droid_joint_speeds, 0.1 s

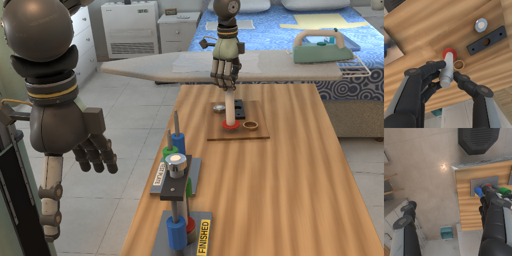R joints -12 128 13 112 -73 33 36, 434 -440 1161, 0 0 -100, 0 100 0, 126, tips 0 -75 145, 23 74 147, 0 74 147, -23 74 147. L joints 120 39 -129 97 -68 20 27, 565 284 1039, 2 0 -100, 44 90 1, 22, tips 0 18 144, 23 -13 145, 0 -22 147, -23 -12 145. Torso joints 790. Base. Camera 699 -846 1494, -20 86 -47, 98 19 -6

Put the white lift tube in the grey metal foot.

[0.00, 0.00, 0.00, 0.00, 0.00, 0.00, 0.00, 0.00, 0.000, 0.000, 0.000, 0.000, 0.000, 0.000, 0.000, 0.000, 0.000, 0.000, 0.000, 0.000, 0.33, -0.04, 0.16, 0.01, -0.36, 0.29, -0.03, 0.94, 0.000, -0.010, -0.004, 0.000, 0.000, 0.000, 0.000, 0.019, -0.007, 0.000, 0.000, 0.000, 0.000, 0.000, 0.000, 0.00]
